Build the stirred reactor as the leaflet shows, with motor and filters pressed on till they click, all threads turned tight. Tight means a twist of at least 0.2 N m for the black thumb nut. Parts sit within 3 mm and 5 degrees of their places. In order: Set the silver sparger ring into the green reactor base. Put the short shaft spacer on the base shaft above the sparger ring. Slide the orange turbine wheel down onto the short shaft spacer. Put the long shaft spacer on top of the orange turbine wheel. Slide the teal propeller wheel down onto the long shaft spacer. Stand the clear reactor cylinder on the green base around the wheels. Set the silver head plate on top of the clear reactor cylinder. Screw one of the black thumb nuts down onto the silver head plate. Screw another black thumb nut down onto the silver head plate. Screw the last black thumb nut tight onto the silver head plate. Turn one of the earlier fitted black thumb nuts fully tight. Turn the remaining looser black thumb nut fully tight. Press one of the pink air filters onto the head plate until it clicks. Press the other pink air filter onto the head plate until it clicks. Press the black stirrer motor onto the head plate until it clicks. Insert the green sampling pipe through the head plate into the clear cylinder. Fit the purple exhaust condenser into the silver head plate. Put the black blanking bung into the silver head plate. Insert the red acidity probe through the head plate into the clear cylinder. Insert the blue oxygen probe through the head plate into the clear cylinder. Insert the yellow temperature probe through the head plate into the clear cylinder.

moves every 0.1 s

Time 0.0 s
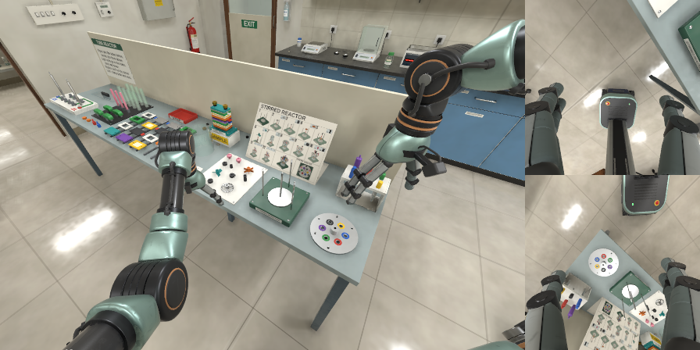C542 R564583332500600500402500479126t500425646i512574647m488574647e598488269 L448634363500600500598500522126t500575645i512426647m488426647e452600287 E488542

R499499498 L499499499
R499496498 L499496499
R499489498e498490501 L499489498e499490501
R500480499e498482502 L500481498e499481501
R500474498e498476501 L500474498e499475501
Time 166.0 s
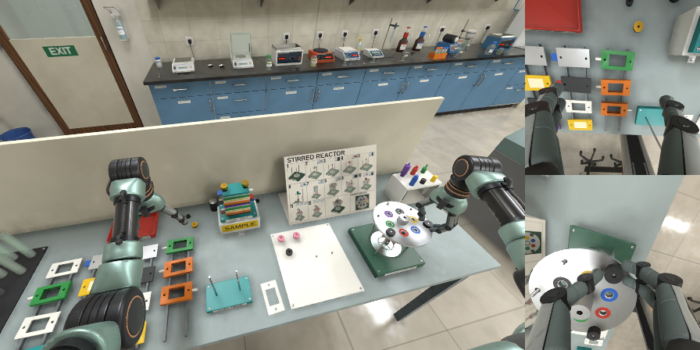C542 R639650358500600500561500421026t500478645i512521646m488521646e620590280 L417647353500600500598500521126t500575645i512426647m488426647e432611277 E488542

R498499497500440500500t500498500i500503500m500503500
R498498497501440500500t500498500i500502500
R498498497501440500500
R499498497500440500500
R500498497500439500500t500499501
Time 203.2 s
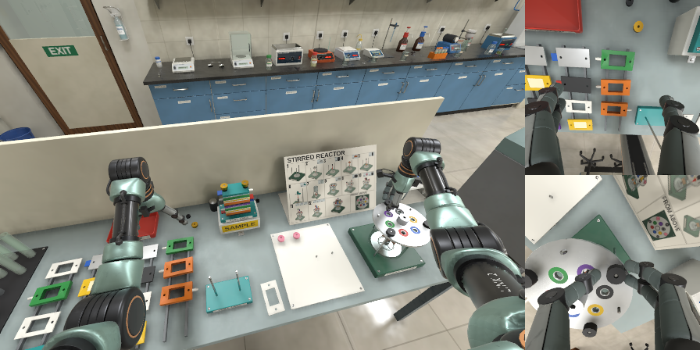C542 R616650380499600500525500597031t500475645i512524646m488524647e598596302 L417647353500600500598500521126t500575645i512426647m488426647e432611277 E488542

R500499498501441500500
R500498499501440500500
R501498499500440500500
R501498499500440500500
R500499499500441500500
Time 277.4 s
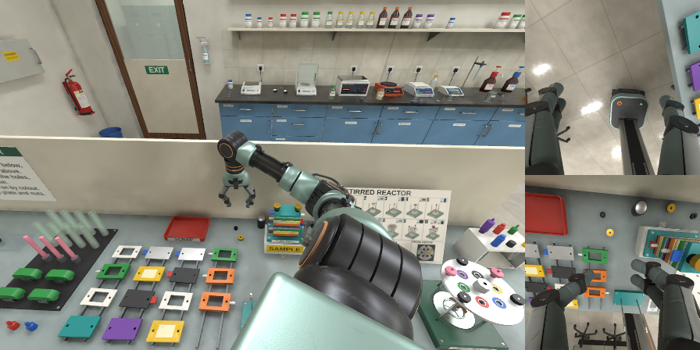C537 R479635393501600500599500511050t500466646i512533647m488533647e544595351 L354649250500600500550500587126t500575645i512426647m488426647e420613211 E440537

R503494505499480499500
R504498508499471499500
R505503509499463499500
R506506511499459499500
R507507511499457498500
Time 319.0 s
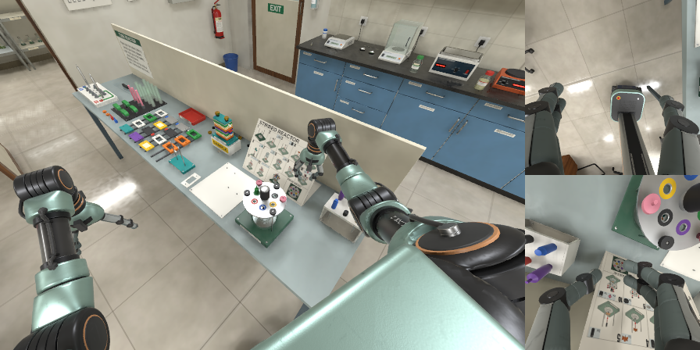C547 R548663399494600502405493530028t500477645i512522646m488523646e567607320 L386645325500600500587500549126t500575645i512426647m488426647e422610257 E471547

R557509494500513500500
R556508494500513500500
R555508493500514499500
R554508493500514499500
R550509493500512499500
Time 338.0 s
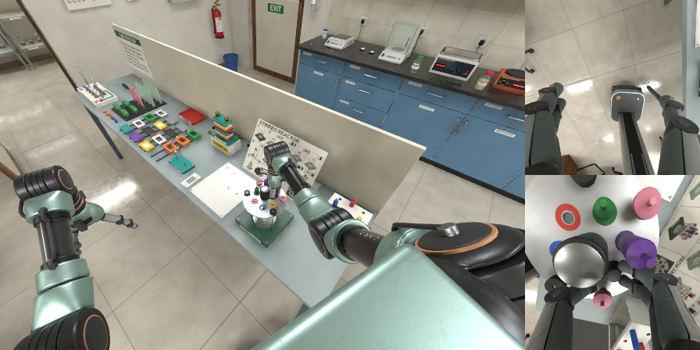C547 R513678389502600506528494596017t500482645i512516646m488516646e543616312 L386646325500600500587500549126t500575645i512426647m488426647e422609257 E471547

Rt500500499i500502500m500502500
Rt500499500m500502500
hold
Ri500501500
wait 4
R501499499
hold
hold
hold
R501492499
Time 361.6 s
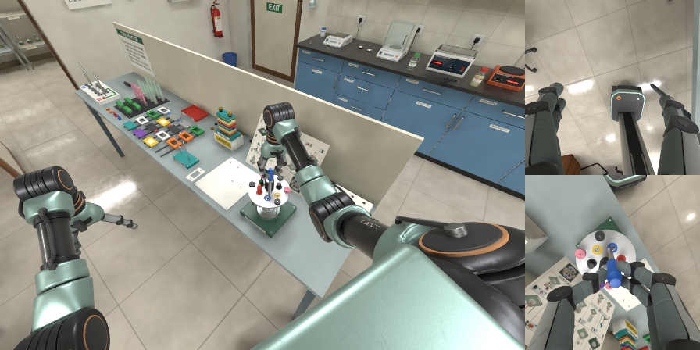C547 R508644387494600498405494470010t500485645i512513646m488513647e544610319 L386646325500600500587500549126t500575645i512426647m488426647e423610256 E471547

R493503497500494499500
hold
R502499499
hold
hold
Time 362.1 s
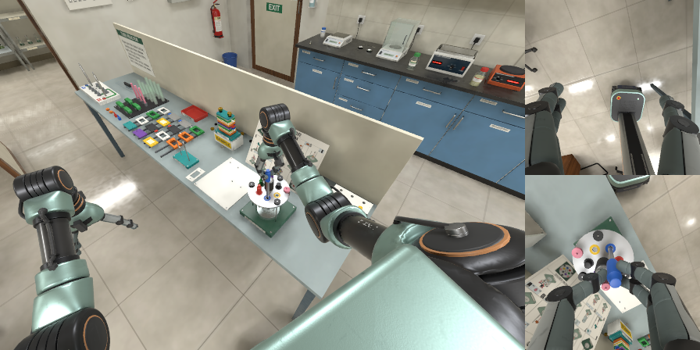C547 R506645387495600498406494467010t500485645i512513646m488513647e541610319 L386646325500600500587500549126t500575645i512426647m488426647e422610256 E471547

hold
R500500498
R500502498501500501500
R500504498502500501500
R501505498502500501500
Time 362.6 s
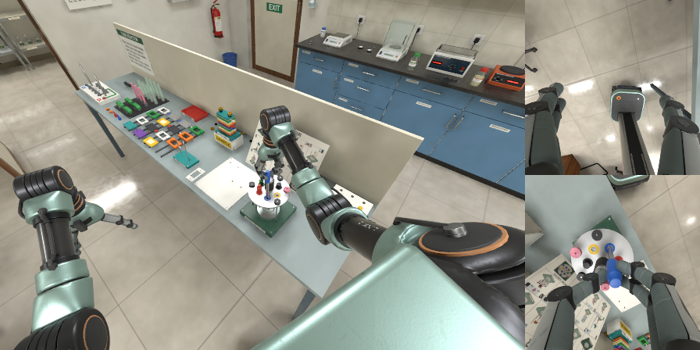C547 R506647387494600500406494467010t500485645i512513646m488513647e542611318 L386646325500600500587500549126t500575645i512426647m488426647e422610257 E471547

R500505498
R500504498
R500504499
R500504499
R500504499
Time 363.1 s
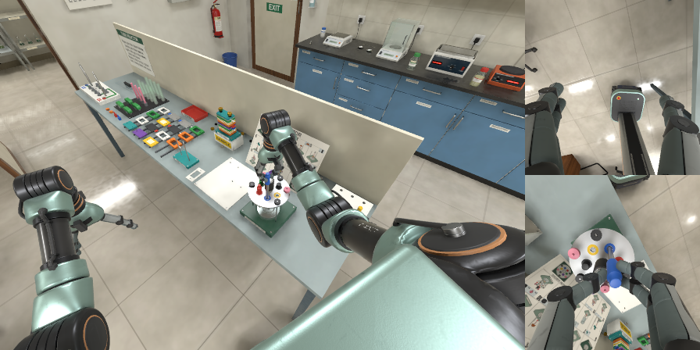C547 R506649387493600500406494467010t500485645i512513646m488513647e542612317 L386646325500600500587500549126t500575645i512426647m488426647e422610257 E471547

R501502498
R501500498
hold
hold
hold
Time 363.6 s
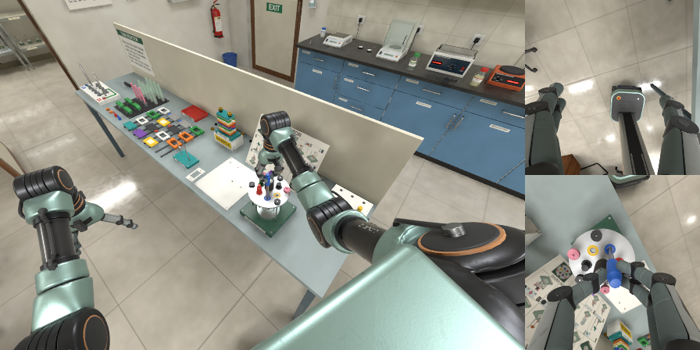C547 R506650387493600500406494467010t500485645i512513646m488513647e542612316 L386646325500600500587500549126t500575645i512426647m488426647e422610257 E471547

R500505499
R500513499
R500524498
R500532498
R500537498
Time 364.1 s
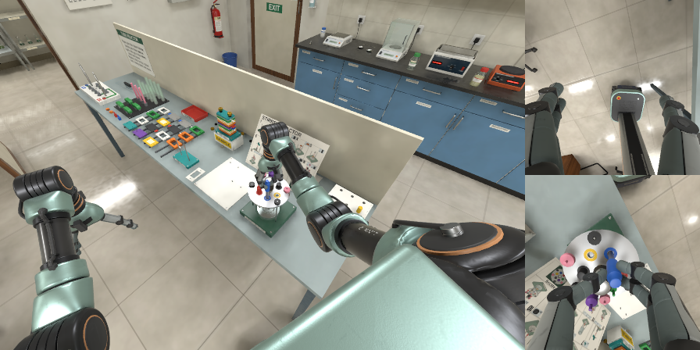C547 R506662387493600500406494467010t500485645i512513646m488513647e542614315 L386646325500600500587500549126t500575645i512426647m488426647e422610257 E471547

R501536498
R501528499
R500517499t500508497i500495498m500493497
R500508499t500503499i500498499m500498499
Rt500499500i500501500m500501500
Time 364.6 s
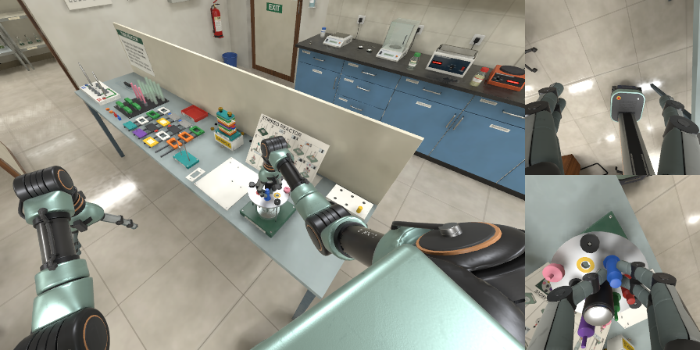C547 R506673387493600500406494467011t500485645i512514646m488513647e541615313 L386646325500600500587500549126t500575645i512426647m488426647e422610257 E471547

Rt500498500i500502500m500502500
Rt500497500i500503500m500503500
Rt500497500i500503500
Rm500502500
Rt500499500m500503500
hold
Ri500501500
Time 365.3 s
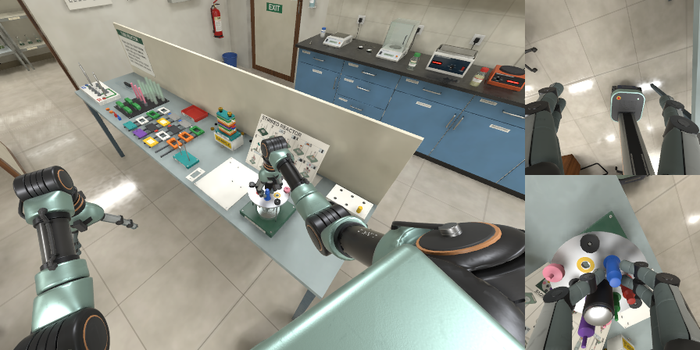C547 R506673387493600500406494467019t500481645i512518646m488518647e541615313 L386646325500600500587500549126t500575645i512426647m488426647e422610257 E471547

Rt500499500
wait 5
R501499499
hold
hold
hold
R500492498
R501485498t500499500i500501500m500501499
R508476498500499500500
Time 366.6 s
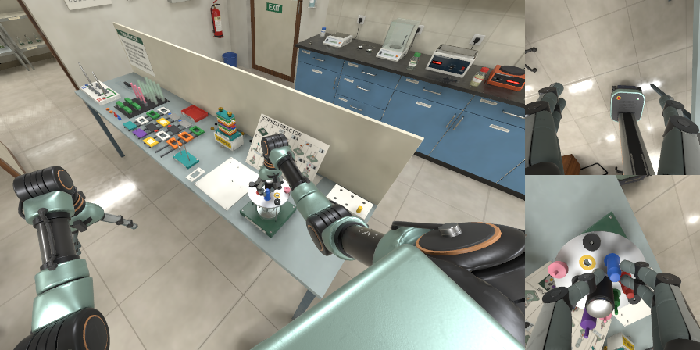C547 R507669387493600500406494467022t500480645i512519646m488519646e542615313 L386646325500600500587500549126t500575645i512426647m488426647e422610257 E471547

R518472497500498500500m500501500
R534482496500496500500
R550495495500494500500
R558505495500493500500
R558507495500492500500
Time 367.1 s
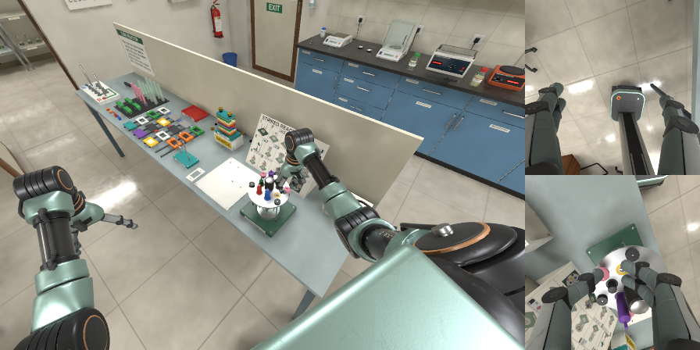C547 R528665385493600500409494459023t500479645i512519646m488520647e559616312 L386646325500600500587500549126t500575645i512426647m488426647e422610257 E471547

R557509495499492500500
R557509495499493499500
R557509495500493499500
R556509494500493500500
R556510494500493500500
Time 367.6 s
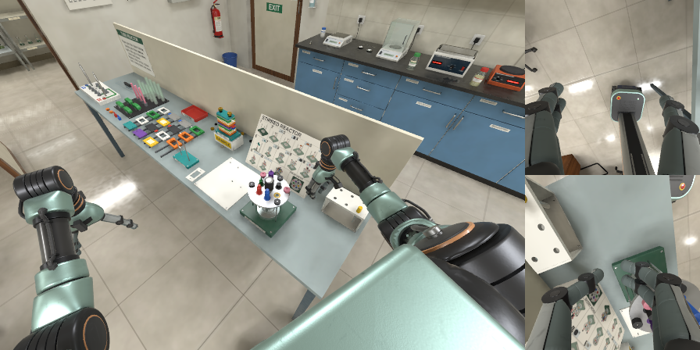C547 R558670383494600498416494447023t500479645i512519646m488520647e583611308 L386646325500600500587500549126t500575645i512426647m488426647e422610257 E471547

R557511495500493499500
R556511495500493499500
R555511494500493500500
R556512494500492500500
R555512495500493499500
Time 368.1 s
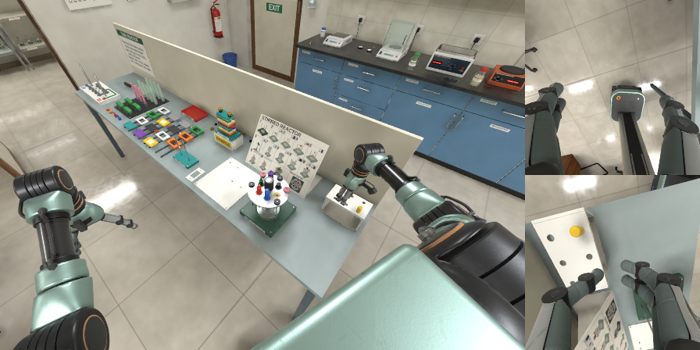C547 R587677381495600497423494436023t500479645i512519646m488520647e598601305 L386646325500600500587500549126t500575645i512426647m488426647e422609257 E471547

R550512495500494499500
R544513495500494499500
R531512496
R518510497500497499500
R506505498
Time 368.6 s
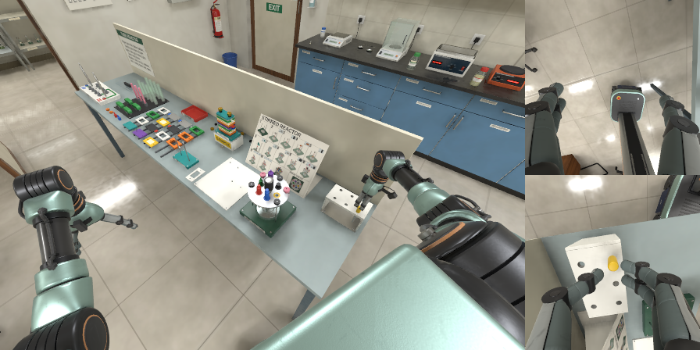C547 R604683380496600496429494430023t500479645i512519646m488520647e599599307 L385646325500600500587500549126t500575645i512426647m488426647e421609257 E471547

hold
hold
hold
R500499498
hold
R499502498
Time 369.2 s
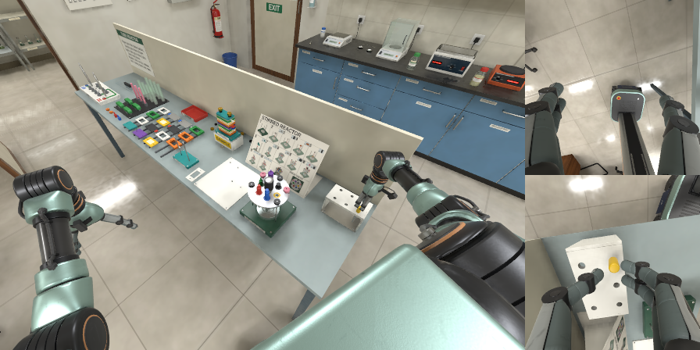C547 R604684380496600496429495430023t500479645i512519646m488520647e599599307 L386646325500600500587500549126t500575645i512426647m488426647e422609257 E471547

R499507498
R499512498
R499514499
R499511499
hold
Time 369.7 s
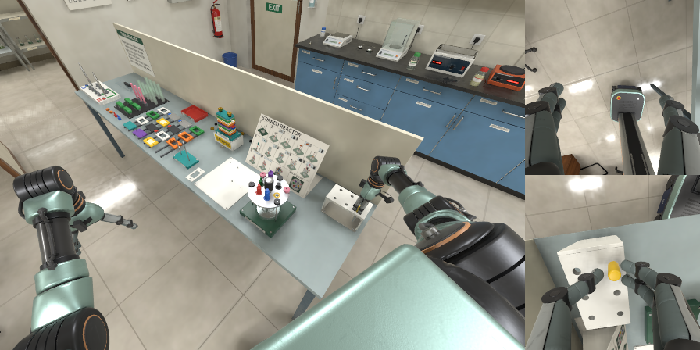C547 R604690380496600496429494430023t500479645i512519646m488520647e594602309 L386646325500600500587500549126t500575645i512426647m488426647e422609257 E471547

R500499498500500500500
hold
R500498498t500505500i500496500m500495500
hold
Ri500496500m500495500
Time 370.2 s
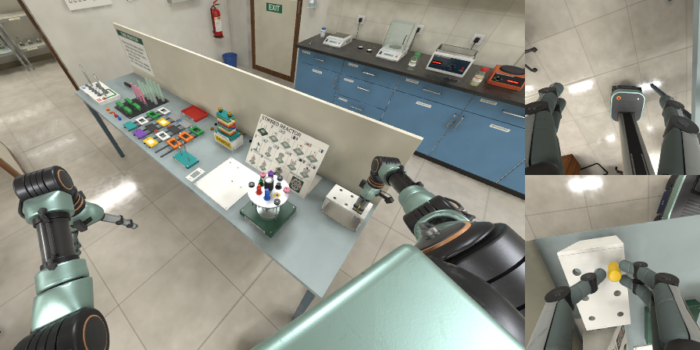C547 R604690380496600496429494430016t500483645i512516646m488516647e594602309 L386646325500600500587500549126t500575645i512426647m488426647e422609257 E471547

Rt500505500i500495500m500495500
Rt500504500m500495500
Rt500504500i500495500
Rt500502499i500499499m500498499
Rt500506497i500496498m500495497
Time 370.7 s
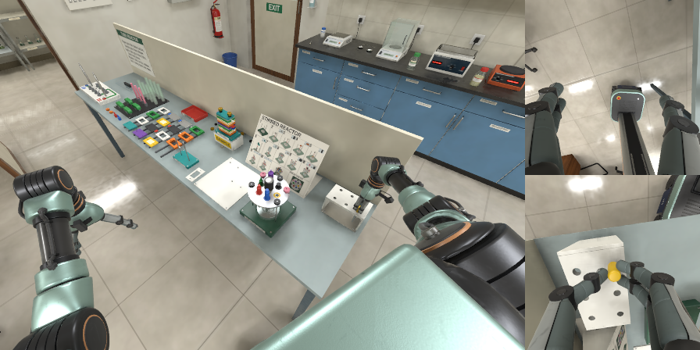C547 R604690380496600496429494430010t500486646i512513647m488513647e594602309 L386646325500600500587500549126t500575645i512426647m488426647e422609257 E471547

Rt500510495i500493497m500492496
hold
Rt500510496i500493497
hold
hold
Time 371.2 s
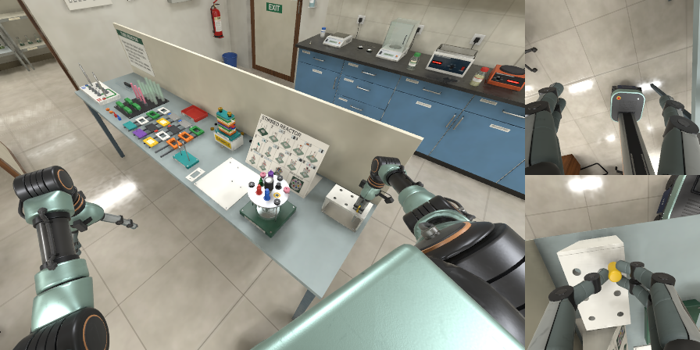C547 R604690380496600496429494430007t500488645i512513646m488512646e594602309 L386646325500600500587500549126t500575645i512426647m488426647e422609257 E471547

Rt500509497
hold
hold
R500492498
R500484499
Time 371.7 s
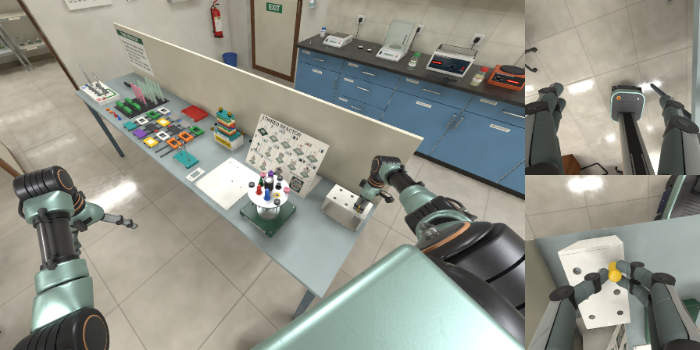C547 R604688380496600496429494430007t500488645i512513646m488512646e595602309 L386646325500600500587500549126t500575645i512426647m488426647e422609257 E471547

R500472499
R500461498
R500454497
R497454497
R483460498500498501500
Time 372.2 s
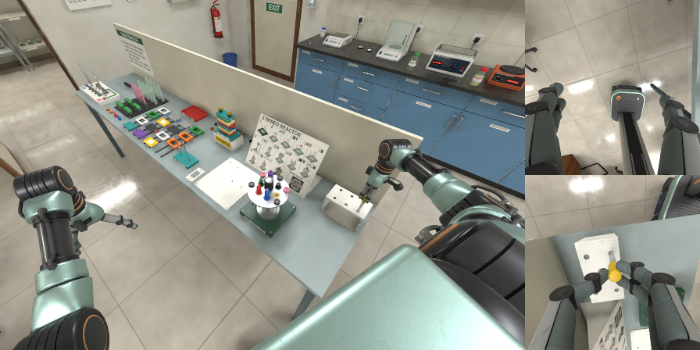C547 R603669380496600496429495430007t500488645i512513646m488512646e606592305 L386646325500600500587500549126t500575645i512426647m488426647e421610257 E471547

R467468499500495501500
R453478499500493500500
R446484499500492500500
R443487499500491500500
R445488499500491500500
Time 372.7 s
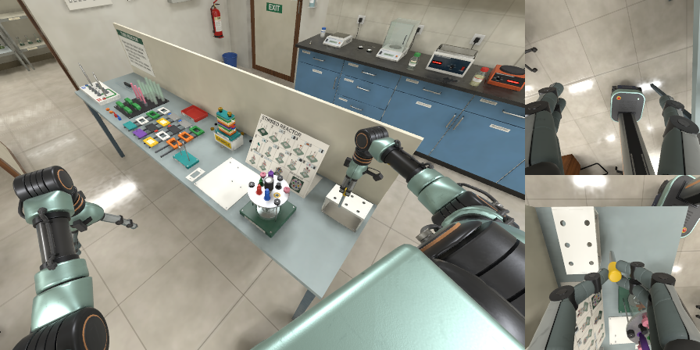C547 R578659380497600496439495421007t500488645i512513646m488512646e604594306 L386646325500600500587500549126t500575645i512426647m488426647e422609257 E471547

R444488499500491501500
R445489500500492501500
R444489501500491500500
R443489502499491500500
R444489504500491501500
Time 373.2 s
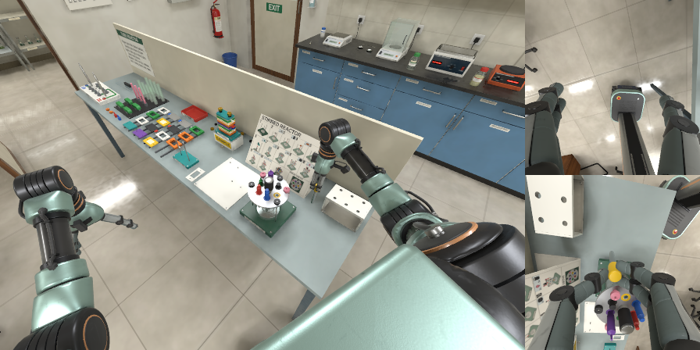C547 R549654382497600495452494412007t500488645i512513646m488512646e584608311 L386646325500600500587500549126t500575645i512426647m488426647e422610257 E471547

R444490506500491501500
R446490509501490501500
R447490512501490501500
R452492515501490500500
R458495516500491499500
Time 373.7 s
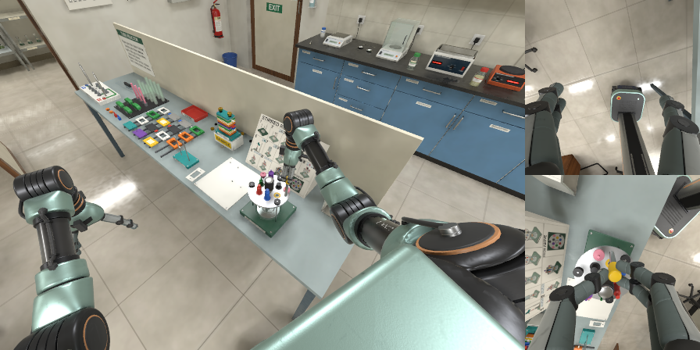C547 R523650388497600495468494405007t500488645i512513646m488512646e556611318 L386646325500600500587500549126t500575645i512426647m488426647e422610257 E471547

R470499512500494499500
R484503506501496499500
R495503501
hold
R501499498
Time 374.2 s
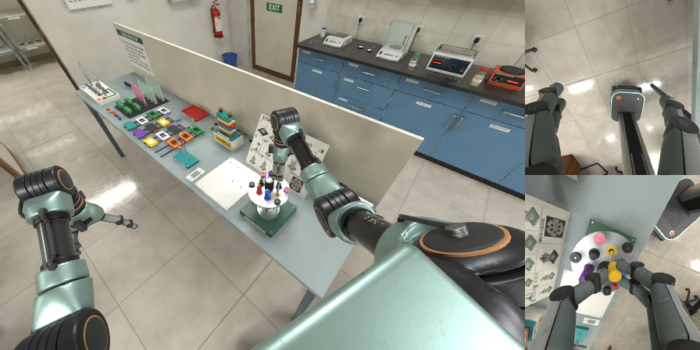C547 R517651391498600495473495404007t500488645i512513646m488512646e546609321 L386646325500600501587500549126t500575645i512426647m488426647e422610256 E471547

hold
hold
hold
R500500499
R500502499
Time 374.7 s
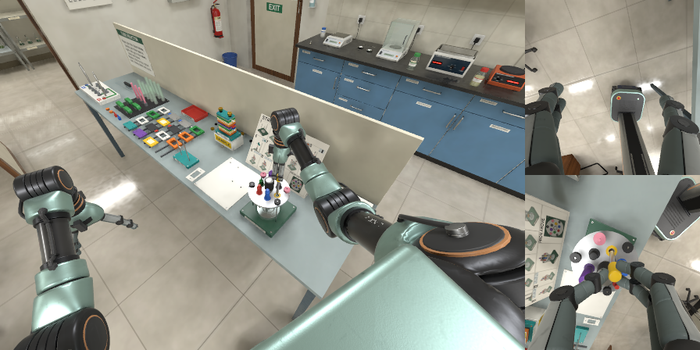C547 R517652391498600495473495404007t500488645i512513646m488512646e546609321 L386646325500600500587500549126t500575645i512426647m488426647e422610256 E471547

R500504498
R500504498
R500504499
R500504499
R500504498
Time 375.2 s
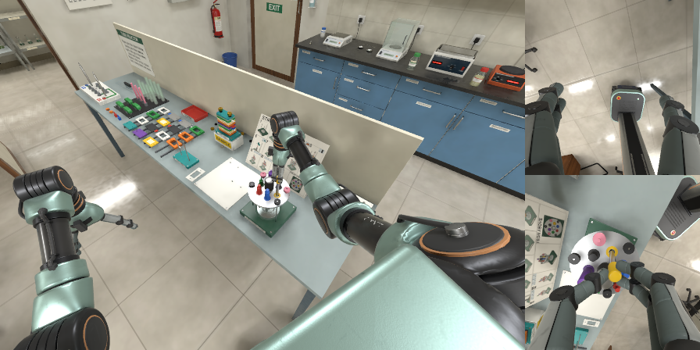C547 R516655391498600495473495404007t500488645i512513646m488512646e546609320 L386646325500600500587500549126t500575645i512426647m488426647e422610257 E471547

R500504498
R500504498
hold
hold
R500499499
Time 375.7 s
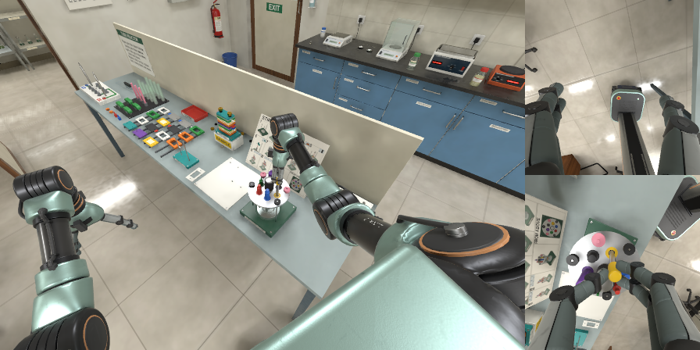C547 R516656391498600495473495404007t500488645i512513646m488512646e546609320 L386646325500600500587500549126t500575645i512426647m488426647e422610257 E471547

hold
hold
R500503498
R500509498
R501520498
R500528499
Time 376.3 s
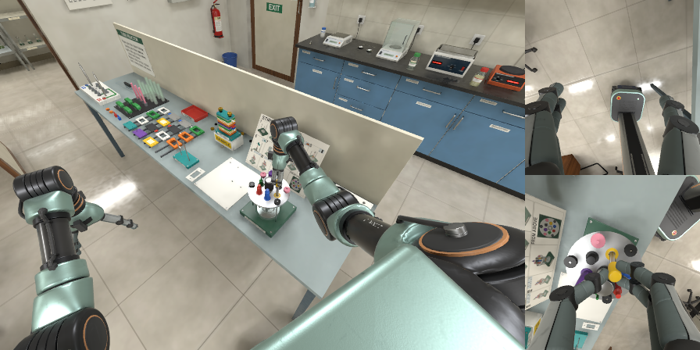C547 R516661391498600495473495404007t500488645i512513646m488512646e546610320 L386646325500600500587500549126t500575645i512426647m488426647e422610257 E471547

R500531498
R500531498t500510495m500494498
R500523499
R500514499t500507497i500495498m500495499
R500506499t500502499i500498499m500498499
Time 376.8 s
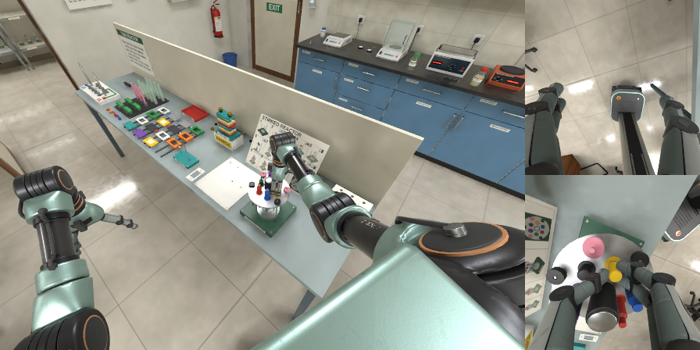C547 R516675391498600495473495404007t500488645i512513646m488512646e544610319 L386646325500600500587500549126t500575645i512426647m488426647e422610256 E471547

Rt500499501i500501500m500500499
Rt500497500i500502500m500502499
Rt500497500i500503500m500503500
Rt500497500m500503500
Rt500498500i500502500
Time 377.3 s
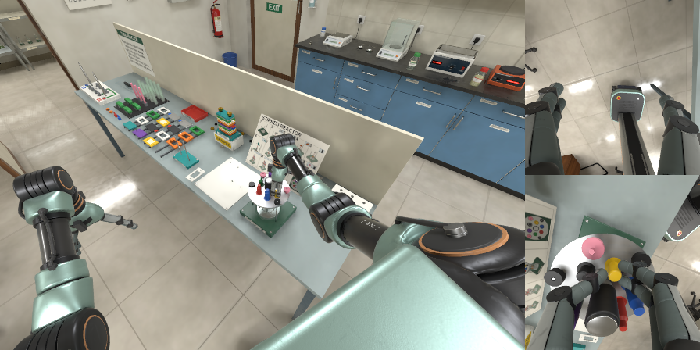C547 R516676391498600495473495404014t500484645i512516646m488515646e544610319 L386646325500600500587500549126t500575645i512426647m488426647e422610257 E471547

Rt500498500i500501500
hold
Rm500501500
Rt500499500
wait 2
R501493498
R501486497t500495500i500505500m500505500
R505476492t500487500i500514500m500513500
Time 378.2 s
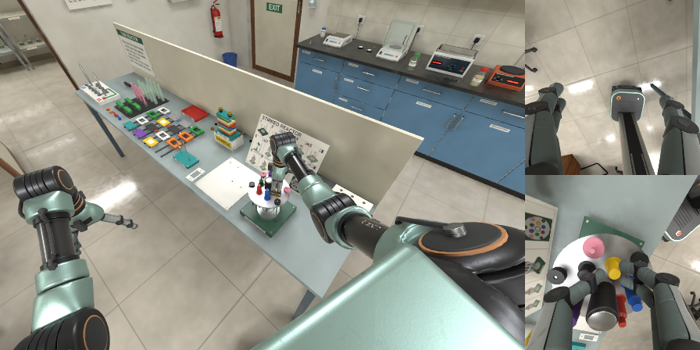C547 R517673391498600495473495404019t500481645i512518646m488518646e545611318 L386646325500600500587500549126t500575645i512426647m488426647e422610256 E471547

R511471485t500480500i500520500m500520500
R522473474501500500500
R530478464502500499500i500510500
R533482458
R534483458501501500500
